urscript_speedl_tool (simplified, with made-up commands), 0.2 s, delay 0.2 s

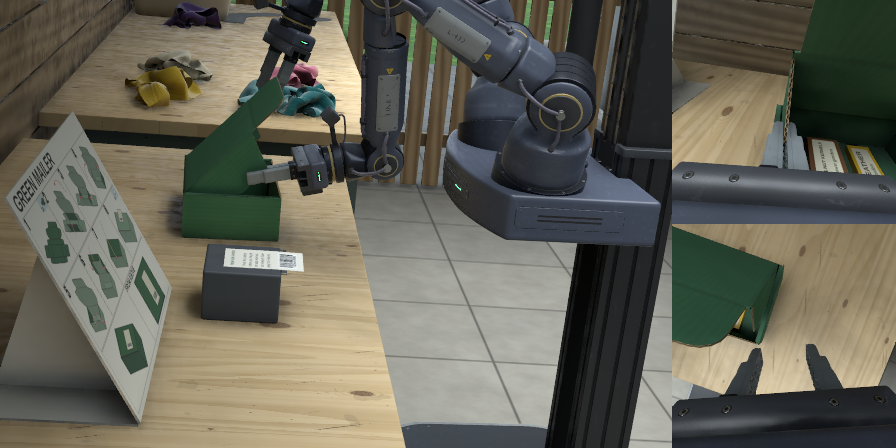R -92 425 2122, -32 94 -9, -49 -9 87, 49. L -96 526 1838, -97 22 -13, -14 -3 99, 2. Base. Camera 637, 3 31 95, 100 -9 0

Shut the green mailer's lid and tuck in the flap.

right: speedl(in_tool([0.140, 0.001, -0.057, 0.11, -0.14, -1.30]), a=5)
right: rq_move(91)
left: speedl(in_tool([0.000, -0.002, 0.001, 0.00, 0.00, 0.00]), a=5)
left: rq_move(255)
set_base([0.000, 0.000, 0.00])
